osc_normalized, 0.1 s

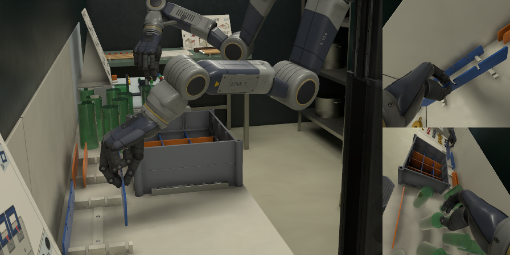R 466 -345 192, 0 0 -100, 42 91 0, 15, tips 15 32 124, 24 61 125, 6 62 125, -10 40 67, -22 39 60. L 597 326 111, 9 0 -100, -100 0 -9, 0, tips 15 -39 124, 23 -53 125, 7 -53 125, -10 -42 56, -22 -42 51. Base. Camera 609 1262 475, -15 -95 -27, -99 17 -3

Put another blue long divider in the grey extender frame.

[0.000, 0.000, 0.000, 0.000, 0.000, 0.000, 0.69, 0.000, 0.000, 0.000, 0.000, 0.000, 0.000, 0.000, 0.000, 0.000, 0.000, 0.000, 0.000, 0.000, 0.000, 0.000, 0.000, -0.002, 0.026, 0.000, 0.000, 0.000, 0.99, 0.000, 0.000, 0.000, 0.000, 0.000, 0.000, 0.000, 0.000, 0.000, 0.000, 0.000, 0.000, 0.000, 0.000, 0.000, 0.000, 0.000, 0.000]
